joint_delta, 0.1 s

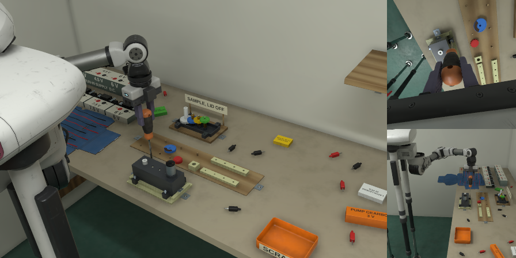R joints -63 96 78 116 79 98 50, 668 34 201, 0 -1 -100, 97 -24 0, 31. Torso joints 643. Camera -229 -677 892, 72 44 -55, 49 -87 -6

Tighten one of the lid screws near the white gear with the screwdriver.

R497501506501499492815491 T501
